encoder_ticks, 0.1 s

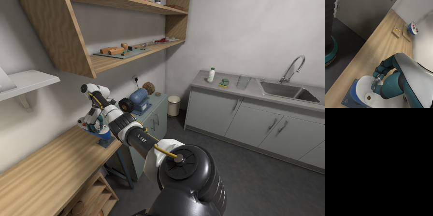R joints 63 25 42 51 -113 -93, 558 -373 1024, 0 1 -100, 5 100 1, 13, tips 15 31 125, 24 59 126, 6 59 126, -10 41 66, -22 39 60. Torso joints 417. Base. Camera 30 -86 1535, 31 -74 -60, -92 -39 1
2768,2334,2525,2626,760,994,13,15,31,125,24,59,126,6,59,126,-10,41,66,-22,39,60,417,0,0,2048

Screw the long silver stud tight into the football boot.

2684,2361,2669,2691,797,1151,10,15,31,124,24,54,126,6,56,125,-10,41,66,-21,39,59,417,0,0,2048
